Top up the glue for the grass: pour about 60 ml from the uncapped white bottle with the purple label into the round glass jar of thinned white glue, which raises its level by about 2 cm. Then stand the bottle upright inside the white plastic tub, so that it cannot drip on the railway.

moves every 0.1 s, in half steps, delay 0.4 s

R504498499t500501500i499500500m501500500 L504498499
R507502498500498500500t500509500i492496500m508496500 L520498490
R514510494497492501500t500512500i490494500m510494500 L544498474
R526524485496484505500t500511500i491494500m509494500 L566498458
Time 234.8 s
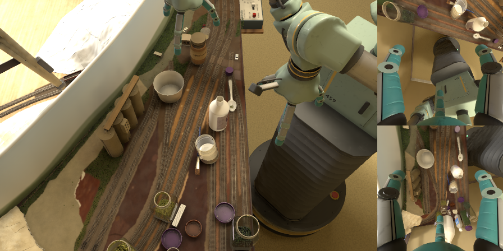C562 R493668416500600500569500427142t500418647i571541647m429541647e530637469 L550668351500600500431500572142t500582647i571459647m429459647e611634324

R540542475494472506500t500508499i491495499m509495499 L578498447
R550554468491464508500t500506500i491495500m509495500 L569498455
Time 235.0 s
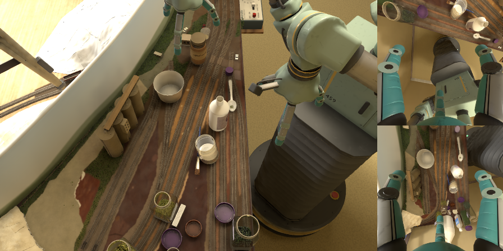C562 R493668416500600500569500428142t500421647i569540647m431540647e530638469 L550669351500600500431500572142t500582647i571459647m429459647e611634324

R555564467489458509500t500505500i491495500m509495500
R554566469489456509500t500506500i496498500m504498500 L523498488
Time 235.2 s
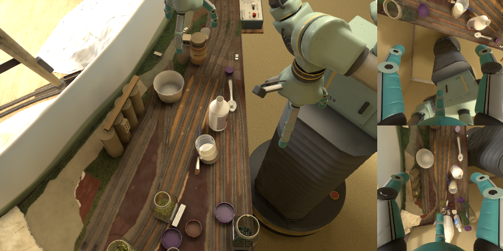C562 R494670415499600499572500431123t500431647i560535647m440535647e529639470 L556669347500600500431500572142t500582647i571459647m429459647e615633320

R550568470487454508500t500507500i496498500m504498500
R547566471487454508500i500500499m500500499
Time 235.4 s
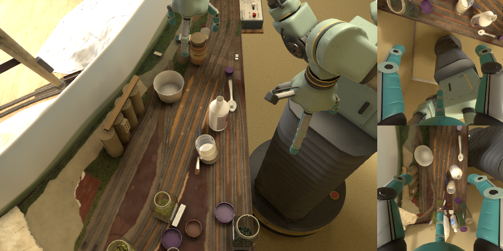C562 R497674413498600497577500437114t500434647i556532647m444532647e527642473 L560669344500600500431500572142t500582647i571459647m429459647e620633315

R547564471487454508500t500503501i489494500m511494500e466554514
R546560473489454509500t500499500i498499500m502499500e470552514
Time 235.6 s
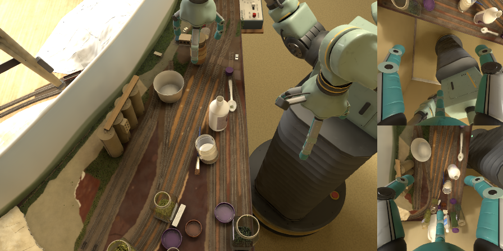C562 R502680409495600493586501449105t500438647i552530647m448530647e524647476 L563668342500600500431500572142t500582647i571459647m429459647e622633313

R544558474489454509500t500502500i499499500m501499500e473550512
R539556477489454509500t500509499i491495499m509495499
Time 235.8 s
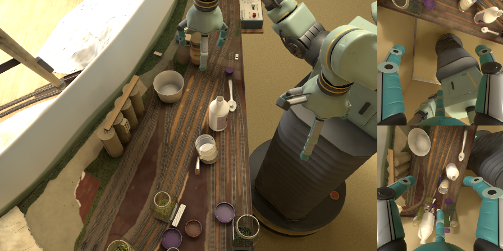C562 R504685408494599490590501457102t500441647i551529647m449529647e522651477 L562669343500600500431500572142t500582647i571459647m429459647e622633313

R534554479489452509500t500503500i502501500m498501500 L504498501
R531552483489452509500
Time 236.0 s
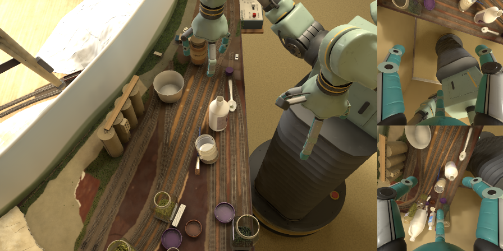C562 R508691405493599485596503472095t500441647i546527647m454527647e519655479 L562669343500600500431500572142t500582647i571459647m429459647e622633313

R528552486489454509500t500497500
R525550487489454509500
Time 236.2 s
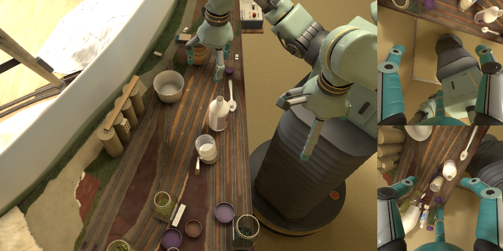C562 R510694403492598483598504481093t500444647i546527647m454527647e518658480 L563669342500600500431500572142t500582647i571459647m429459647e622633313

R523548488489454509500
R519544492489454509500
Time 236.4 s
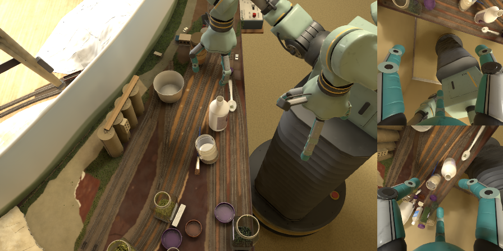C562 R513700401493597478600507497093t500445647i547527647m453527647e516661481 L562669343500600500431500572142t500582647i571459647m429459647e622633313

R515542492489454509500
R512538495489456509500
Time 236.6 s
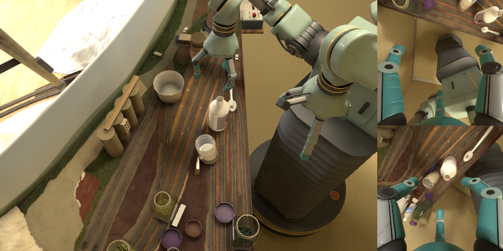C562 R515704400493596474599509509096t500444647i548528647m452528647e515665482 L562669343500600500431500572142t500582647i571459647m429459647e622633313

R509534497489458507500
R507528498492466506500
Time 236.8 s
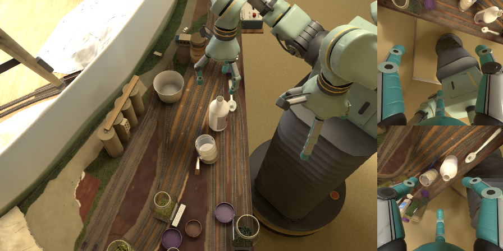C562 R516708399494595470597512521096t500444647i548528647m452528647e515668484 L562669343500600500431500572142t500582647i571459647m429459647e622633313

R504520499494476505500
R504510499495484503500
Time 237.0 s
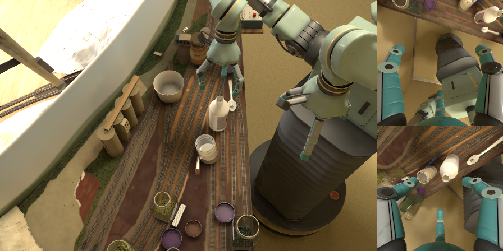C562 R517710399495595468594515530096t500444647i548528647m452528647e514671485 L562669343500600500431500572142t500582647i571459647m429459647e622633313

hold
hold
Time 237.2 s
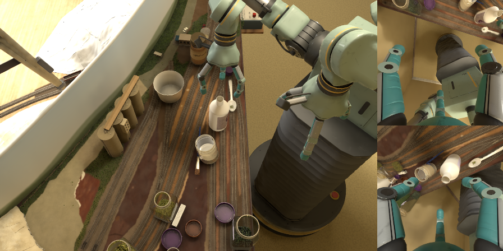C562 R517713398497594465591517539096t500444647i548528647m452528647e514674487 L562669343500600500431500572142t500582647i571459647m429459647e622633313

hold
hold
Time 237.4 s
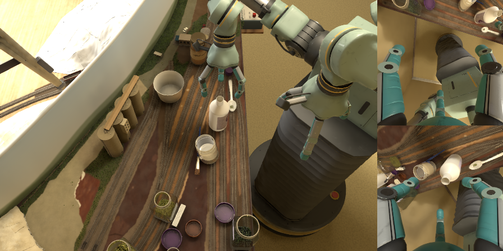C562 R517714398498593464588519543096t500444647i548528647m452528647e514676487 L562669343500600500431500572142t500582647i571459647m429459647e622633313

hold
hold
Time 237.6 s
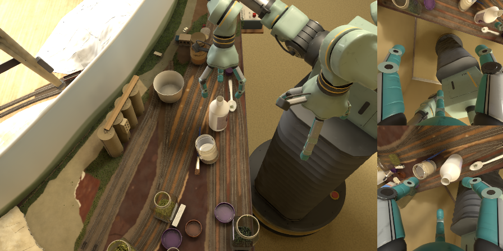C562 R517714398499593463587519545096t500444647i548528647m452528647e514677488 L562669343500600500431500572142t500582647i571459647m429459647e622633313

R504496499 L506496500
R506494500 L508496501
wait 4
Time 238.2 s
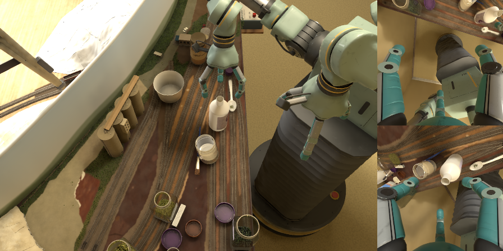C562 R517714398499593463587519545096t500444647i548528647m452528647e514677488 L563668343500600500431500572142t500582647i571459647m429459647e622633313

R502512501
R500530500
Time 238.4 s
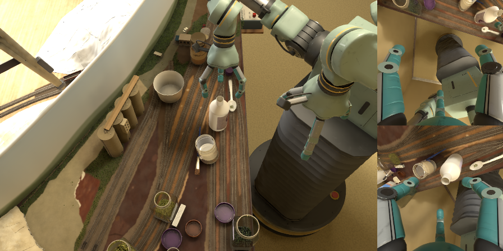C562 R518714398499593463587519545096t500444647i548528647m452528647e514676488 L563668343500600500431500572142t500582647i571459647m429459647e623633313

R500558500e491534503
R500578500500502500500e490542505
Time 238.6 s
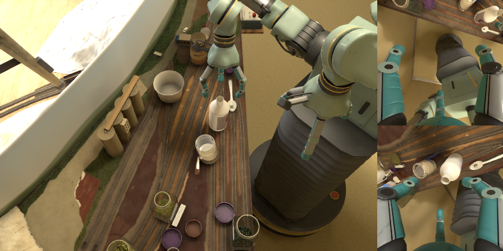C562 R517714398499593463587519545096t500444647i548528647m452528647e514676488 L563668343500600500431500572142t500582647i571459647m429459647e623633313

R502592501e490548505
R504596501t500505500i497498500m503498500e492548506
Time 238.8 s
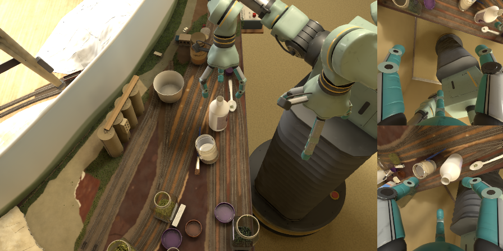C562 R517717398499593463587519545096t500444647i548528647m452528647e514677488 L563668343500600500431500572142t500582647i571459647m429459647e623633313

R504590501t500506500i496497500m504497500
R504582501
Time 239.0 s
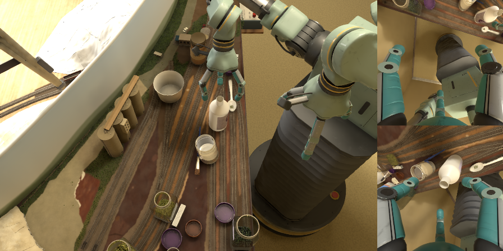C562 R517721398499593463587519545096t500444647i548528647m452528647e513680488 L563668343500600500431500572142t500582647i571459647m429459647e623633313

R504560501t500504500i496498500m504498500
R504542501t500504500i496498500m504498500
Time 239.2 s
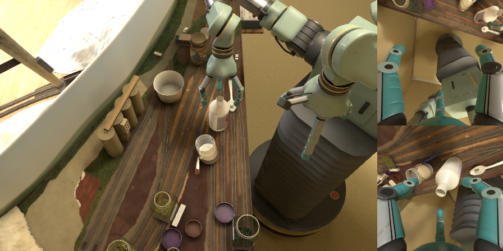C562 R517729398499593463588519544095t500445647i548528647m452528647e512684489 L563668343500600500431500572142t500582647i571459647m429459647e622633313

R504522501t500504500i496498500m504498500
R504512501t500505500i496498500m504498500
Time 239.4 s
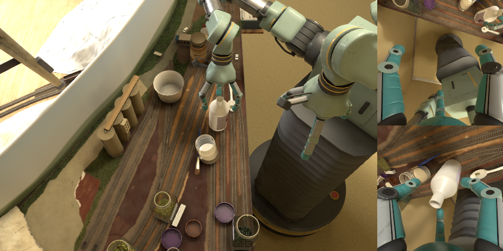C562 R517738398499593463588519544087t500450647i545526647m455526647e512687489 L563668343500600500431500572142t500582647i571459647m429459647e623633313

Rt500505500i496497500m504498500
Rt500505500i496497500m504497500
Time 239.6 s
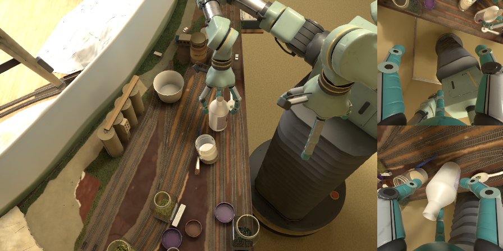C562 R517741398499593463588519544084t500451647i543525647m457525647e512689490 L563668343500600500431500572142t500582647i571459647m429459647e623633313

Rt500505500i496497500m504497500
Rt500505500i495498500m504497500
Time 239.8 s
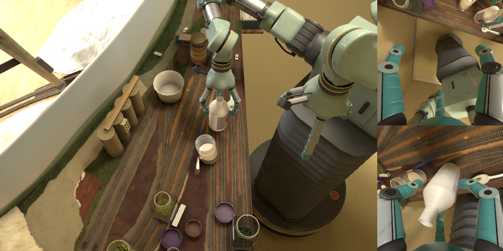C562 R517742398499593463588519544077t500455647i541524647m459524647e512690490 L563668343500600500431500572142t500582647i571459647m429459647e623633313

R503496499t500505500i495498500m505498500
Rt500500499i495498500m505498500
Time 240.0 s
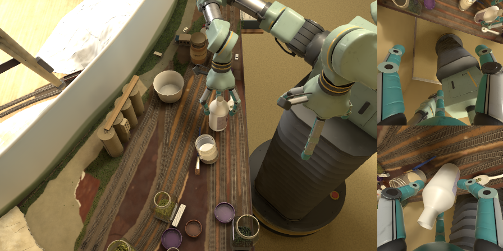C562 R517742398499593463588519544072t500458647i539522647m461522647e512690490 L563668343500600500431500572142t500582647i571459647m429459647e623633313

Rt500501500i499499500m502499500
Rt500511497i486492496m513492496
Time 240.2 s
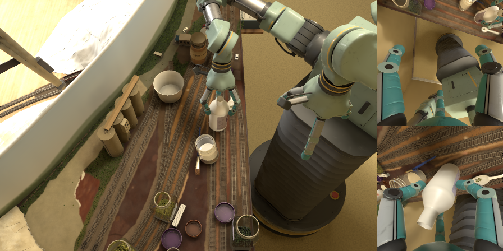C562 R517742398499593463588519544068t500460647i537521647m463521647e512690490 L563668343500600500431500572142t500582647i571459647m429459647e623633313

R502494501t500522493i474485490m525485490
R502484501t500528490i466481484m533480484
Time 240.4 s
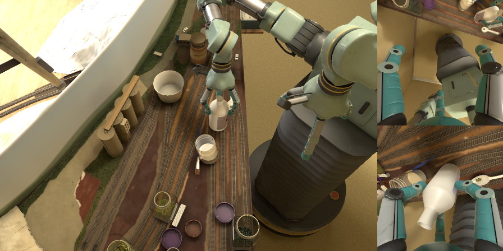C562 R517742398499593463588519544065t500460647i535521647m465521647e512690490 L563668343500600500431500572142t500582647i571459647m429459647e623633313

R504468501
R504440499i469483486
